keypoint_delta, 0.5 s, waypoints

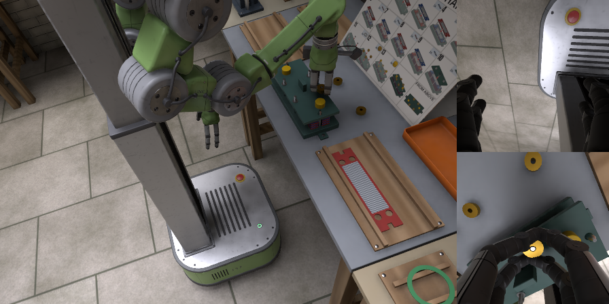R 156 716 754, 0 100 -1, -27 -1 -96, 0, tips 20 3 142, 18 9 148, -18 1 143, -18 -7 147. L -251 1076 953, -27 96 5, 28 12 -95, 126, tips 18 74 147, 18 -74 147, -18 -74 147, -18 74 147. Base. Camera 1601, -12 78 61, 99 15 0

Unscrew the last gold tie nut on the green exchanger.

R500499499479501495521501509t498526480i500450456m500460464r500547458 L500500500500500500500500500 B500500500
